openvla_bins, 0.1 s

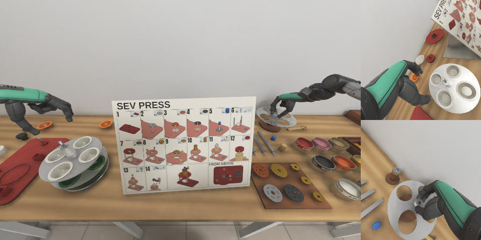R 480 -31 595, 0 77 64, -26 -62 74, 16, tips 14 32 123, 23 64 125, 5 63 124, -10 41 58, -21 41 53. L -391 11 367, 0 77 64, -63 50 -60, 65, tips 15 -7 124, 23 -86 125, 7 -87 125, -10 -40 66, -21 -39 59. Base. Head 0 32. Camera 439, 0 -77 -64

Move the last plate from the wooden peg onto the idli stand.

127 120 120 127 127 127 3 128 128 128 128 128 128 128 128 128 127 129 128 128 129 127 117 123 138 128 116 116 173 128 128 128 128 128 128 128 128 128 128 128 128 128 128 128 128 128 128 128 128
